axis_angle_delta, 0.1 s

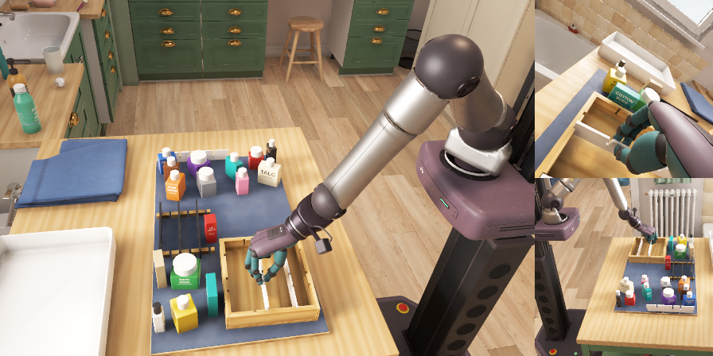R 562 116 72, 10 10 -99, 99 -8 9, 0, tips 15 39 124, 24 53 125, 6 54 125, -10 42 56, -22 41 51. Base. Camera 707 745 872, -17 -76 -63, -98 17 6

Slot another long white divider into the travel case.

position: 0.0 -0.1 -0.1; rotation: 1.00 0.06 0.00 1.4; thumb: 0.1 0.9 -0.3; index: -0.1 -0.5 -0.2; middle: 0.0 -0.5 -0.2; ring: 0.0 0.0 0.0; little: 0.0 0.0 0.0
base: 0.0 0.0 0.0
